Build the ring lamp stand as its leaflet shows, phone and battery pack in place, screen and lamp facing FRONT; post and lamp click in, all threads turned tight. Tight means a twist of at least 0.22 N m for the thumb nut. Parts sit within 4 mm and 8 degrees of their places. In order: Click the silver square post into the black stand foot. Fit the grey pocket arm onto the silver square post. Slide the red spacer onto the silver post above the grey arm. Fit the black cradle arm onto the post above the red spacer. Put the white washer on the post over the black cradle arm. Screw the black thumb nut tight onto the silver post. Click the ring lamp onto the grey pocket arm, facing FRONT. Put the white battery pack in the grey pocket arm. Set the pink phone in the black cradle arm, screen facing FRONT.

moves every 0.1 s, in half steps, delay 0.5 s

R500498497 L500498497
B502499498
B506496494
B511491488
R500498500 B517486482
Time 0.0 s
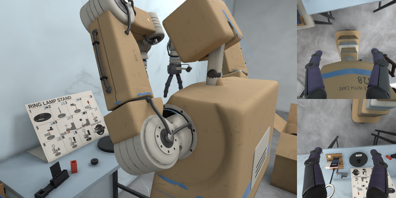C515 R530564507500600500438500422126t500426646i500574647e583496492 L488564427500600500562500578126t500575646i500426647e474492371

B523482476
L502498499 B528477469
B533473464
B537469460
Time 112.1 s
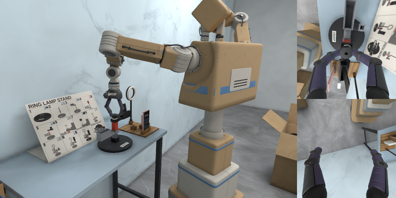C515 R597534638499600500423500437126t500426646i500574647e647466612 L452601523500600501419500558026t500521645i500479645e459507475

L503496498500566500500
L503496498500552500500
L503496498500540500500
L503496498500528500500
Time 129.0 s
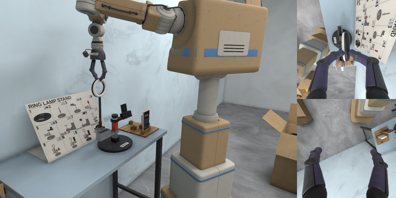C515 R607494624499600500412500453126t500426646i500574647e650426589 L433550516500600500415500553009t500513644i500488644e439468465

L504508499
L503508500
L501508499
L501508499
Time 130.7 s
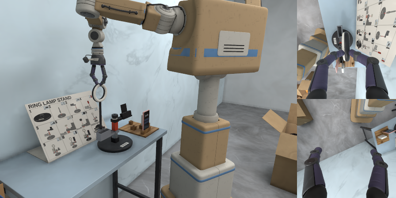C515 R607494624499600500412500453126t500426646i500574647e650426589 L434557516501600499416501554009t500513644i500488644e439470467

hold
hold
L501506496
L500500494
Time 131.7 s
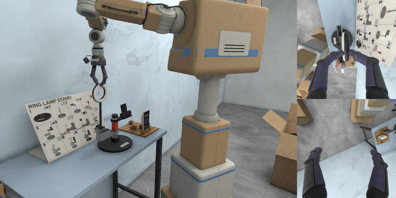C515 R607495624499600500412499453126t500426646i500574647e650426589 L434558516501600499416501554009t500513643i500488644e439470467

hold
Lt500484493i500524488
L504496499t500501500i500501500
Lt500502500i500498500
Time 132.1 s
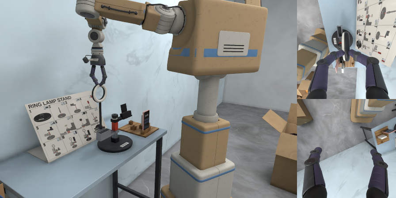C515 R607494624499600501412500453126t500426646i500574647e650426589 L433557516501600499416501554009t500513643i500488644e439470467

L504496499t500504500i500496500
Lt500506500i500492500
Lt500509501i500490501
Lt500507502i500492502
hold
L504494499
L503482500i500499500
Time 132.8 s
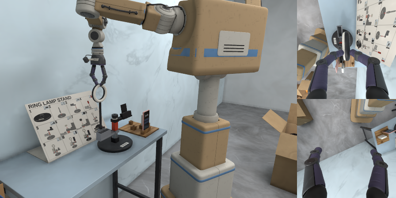C515 R607494624499600500412500453126t500426646i500574647e650426589 L434557516501600499416501554016t500517644i500485644e439470467

L504468501500498500500t500506500i500493500
L510460507500494500500t500518500i500482500
L523460520501486501500t500524500i500476500
L547472547501468504500
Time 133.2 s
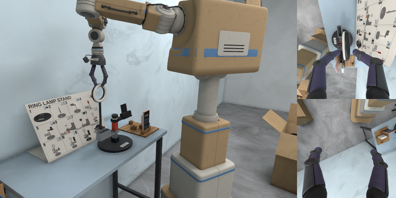C515 R607494624499600500412500453126t500426646i500574647e650426589 L434557516501600499416501554033t500525646i500476646e439470467

L571486574503450506500
L590500593506436506500
L599510602507430504500e517474624
L602526605508428503500e527484637
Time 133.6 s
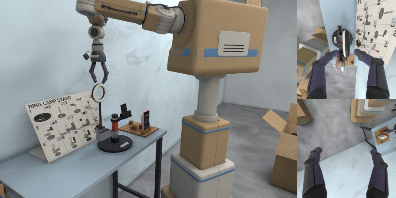C515 R607494624499600500412500453126t500426646i500574647e650426589 L435551517501600500414501551053t500536646i500466647e439467467

L600542601508428503500
L597562598511430503500
L593578594511434503500
L586590589513438501500
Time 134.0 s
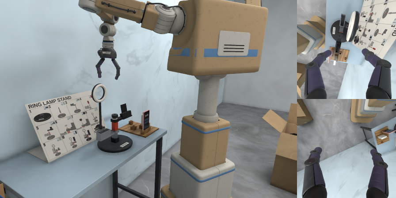C515 R607494624499600501412500453126t500426646i500574647e650426589 L449549533496600502402496517082t500550646i500451646e440461487

L582596585513442501500
L579600582513442501500e583586598
L578604581513444501500e595590586
L568606571513450501500e593592565
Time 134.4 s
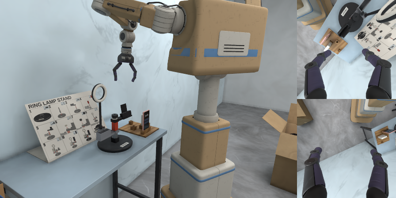C515 R607494624499600501412500453126t500426646i500574647e651426589 L468560554492600504405493468082t500550646i500451646e449466515

L558612561513458501500e592598547
L532604535510474501500e571588523
L516596516507486501500
L500572503
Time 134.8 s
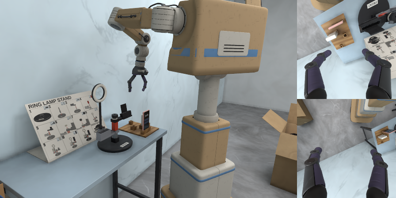C515 R607495624499600501412500453126t500426646i500574647e651426589 L484579572488599506426495433083t500550646i500451646e466482536

L496552499
L494528497
L497512497
L499502499
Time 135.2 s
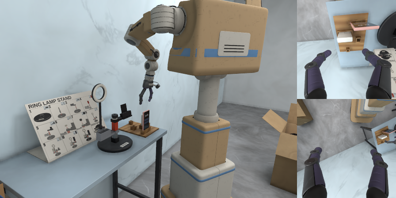C515 R608495624499600500412499453126t500426646i500574647e651426589 L495602583486599508446499416083t500550646i500451646e481500542

hold
hold
hold
hold
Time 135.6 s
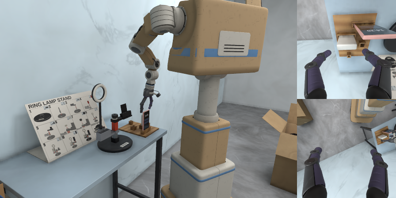C515 R607495624499600500412499453126t500426646i500574647e651426589 L495611583485599509447500415083t500550646i500451646e484506542

hold
L494498494
hold
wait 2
L499500496
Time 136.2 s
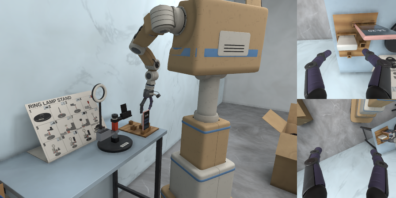C515 R607495624499600500412499453126t500426646i500574647e651426589 L495612583485598509447500415083t500550646i500451646e484506542

L499506496
L496516496e507522493
L496526496t500497500i500502500
L497532494t500498500
L500532494t500494500i500505500
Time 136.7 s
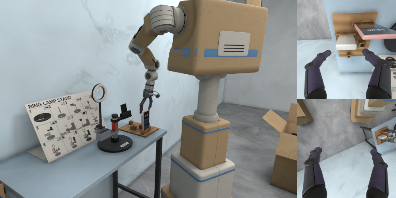C515 R607495624499600500412499453126t500426646i500574647e651426589 L494612583485598509447500415083t500550646i500451646e484506541

L499522496t500496500i500505500
L500510497
hold
L499498496i500504500
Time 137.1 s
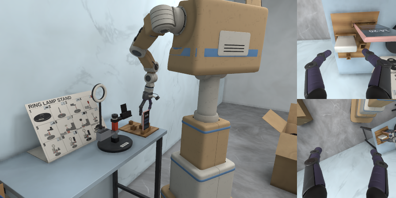C515 R607495624499600500412499453126t500426646i500574647e651426589 L493617583485598509447500415080t500548646i500452646e486511540

Lt500491499i500518498
Lt500496500i500505500
Lt500495500i500498500
Lt500492500i500512499
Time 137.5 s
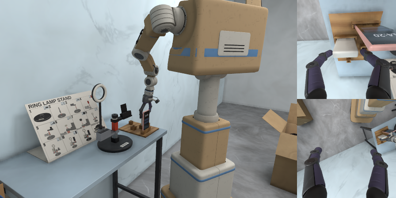C515 R607495624499600500412499453126t500426646i500574647e651426589 L493621583485598509447500415072t500544646i500456646e488514540

Lt500476495i500536490
Lt500464488i500554477
Lt500461485i500556473
Lt500460484i500556472
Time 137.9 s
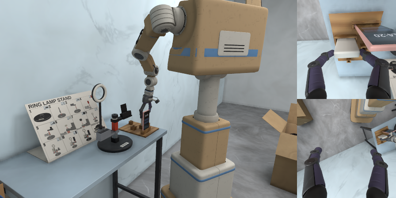C515 R607495624499600500412499453126t500426646i500574647e651426589 L493621583485598509447500415063t500540646i500460646e488514540

Lt500461485
Li500557472
hold
hold
L500492497
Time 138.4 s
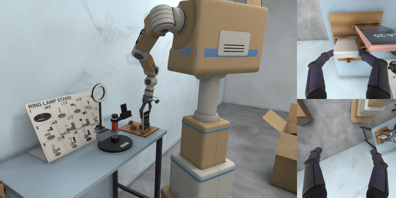C515 R607495624499600500412499453126t500426646i500574647e651426589 L493621583485598509447500415058t500536645i500462646e488514540

L500484497
L500462497
L499438493
L496402487
L492376475e434416498
L485358456e426404489
L479358439e427406474
L475356435e435388469
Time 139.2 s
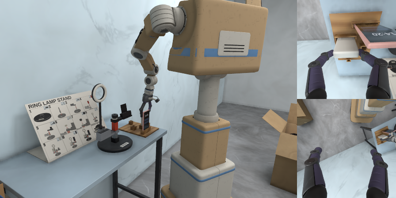C515 R607495624499600500412499453126t500426646i500574647e651426589 L493616583485598510447500415058t500536645i500462646e483509540

L469354435e449372463
L465354436e458364452
L459360439e466368438
L453372439e470378422
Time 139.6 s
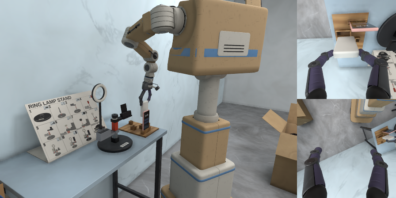C515 R607495624499600500412499453126t500426646i500574647e651426589 L491592577485598511447501415058t500536645i500462646e468491537

L448388436e472396409
L444422435e468438411
L439458433e461478415
L429496421e451510408
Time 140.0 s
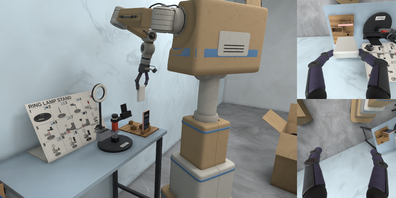C515 R607494624499600500412499453126t500426646i500574647e651426589 L485563564485598511446501416058t500536645i500462646e458465527

L421524409497500500500
L417546397
L418560387
L422566380
